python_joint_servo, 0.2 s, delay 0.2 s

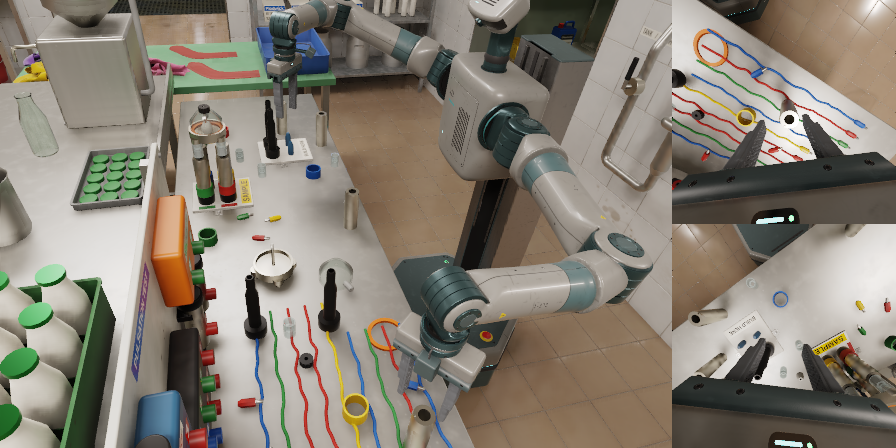R joints 110 44 -97 101 -75 95 -86, 596 -254 240, 0 -1 -100, 62 79 0, 68. L joints 96 85 -85 77 88 -101 34, 467 740 167, 0 0 -100, -66 75 0, 68. Torso joints 600. Base. Camera 717 1108 888, -17 -75 -64, -98 19 4
right.servo_j([1.924, 0.774, -1.690, 1.764, -1.309, 1.651, -1.492])
right.gripper.move(0.068)
left.servo_j([1.674, 1.480, -1.479, 1.351, 1.536, -1.762, 0.594])
left.gripper.move(0.068)
torso.move(0.600)
base.move(0.000, 0.000, 0.000)

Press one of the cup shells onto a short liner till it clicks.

right.servo_j([1.894, 0.579, -1.656, 1.949, -1.286, 1.557, -1.287])
left.servo_j([1.660, 1.485, -1.483, 1.324, 1.533, -1.745, 0.618])
